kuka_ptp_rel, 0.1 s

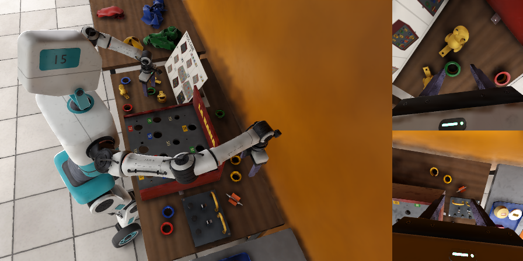R joints 125 51 -128 48 -68 97 12, 519 -533 322, 0 0 -100, -35 -94 0, 80. L joints 96 41 -121 83 -81 64 -21, 518 274 55, 0 0 -100, -87 -50 0, 80. Torso joints 360. Base. Camera -45 -801 1400, 38 41 -83, 79 -61 6

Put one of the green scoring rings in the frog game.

L: PTP_REL {A1 -0.34, A2 -0.03, A3 0.15, A4 -1.09, A5 0.26, A6 0.05, A7 -1.04}
